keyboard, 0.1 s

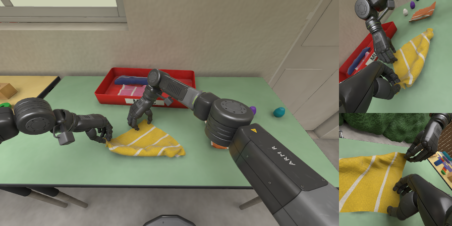R -120 499 390, 0 100 -1, -85 0 -53, 43, tips 15 18 125, 21 76 126, 4 76 126, -13 77 122, -27 78 109. L -242 449 280, 3 100 -7, -64 -4 -77, 0, tips 15 -42 123, 21 -56 125, 4 -56 126, -13 -50 122, -27 -52 110. Base. Head 0 40. Camera 516, 0 73 68, 100 0 0

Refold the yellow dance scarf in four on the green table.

R> f1
